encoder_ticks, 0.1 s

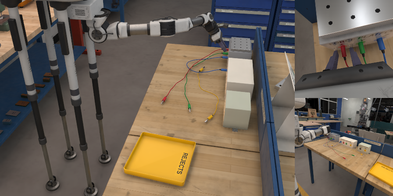R joints -2 95 -103 62 -113 68 73, 922 346 59, 58 -1 -82, -2 -100 0, 36. Torso joints 646. Base. Camera 845 -1645 971, -17 82 -55, 98 20 -1
2022,3128,880,2749,757,2821,2876,36,646,0,0,2048

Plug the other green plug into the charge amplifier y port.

2023,3132,881,2754,759,2825,2878,36,646,0,0,2048
